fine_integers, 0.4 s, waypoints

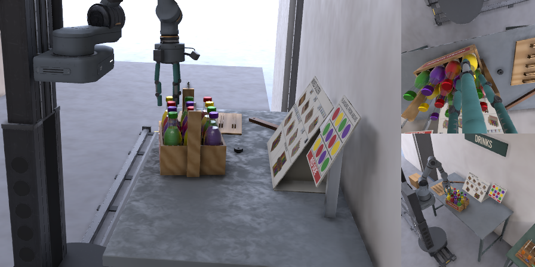R 388 10 171, 5 -10 -99, -54 84 -11, 58. Base. Camera 668 -1793 660, -9 95 -31, 99 11 3
38816,983,17119,-8747,29963,-1687,5825,0,0,0

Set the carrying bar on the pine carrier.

40350,2501,28498,-9767,29612,-1562,5958,-2,22,2
